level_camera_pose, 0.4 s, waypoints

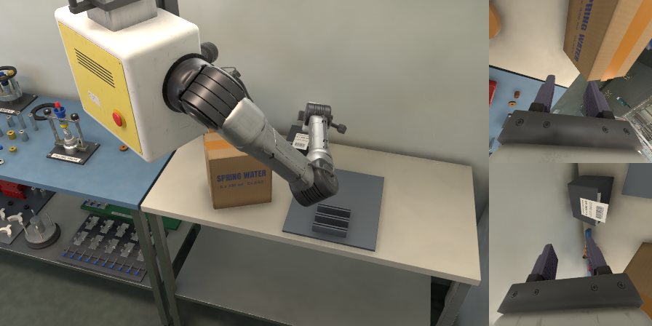R 197 943 1303, -2 65 76, -21 74 -63, 50. L -141 890 1327, 5 94 -34, 14 -34 -93, 50. Base. Camera 2039, -2 66 75, 100 3 0
R549736576498565576479574437050 L465723582505594466514466407050 B500500500

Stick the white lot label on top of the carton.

R545772579498565576479574436050
